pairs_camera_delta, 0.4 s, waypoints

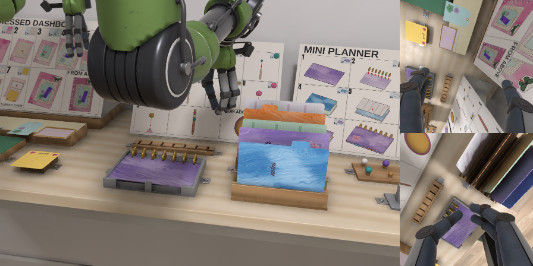R 42 -62 908, 3 91 42, 52 34 -78, 12, tips 0 -15 145, 12 14 147, -12 15 146. L -323 -232 1118, 6 94 33, -5 -32 94, 126, tips 0 75 145, 12 -74 147, -12 -74 147. Base. Camera 434, 3 -94 -35

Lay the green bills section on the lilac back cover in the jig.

R: position x=+123 y=-6 z=-39 rotation rx=+5.9 ry=+26.0 rz=+15.0 grip=+1 thumb thumb_x=+0 thumb_y=+0 thumb_z=+0 index index_x=+0 index_y=-1 index_z=+0 middle middle_x=+0 middle_y=+0 middle_z=+0 | L: position x=+0 y=+0 z=+0 | base forward=+0 left=+0 turn_left=+0.0
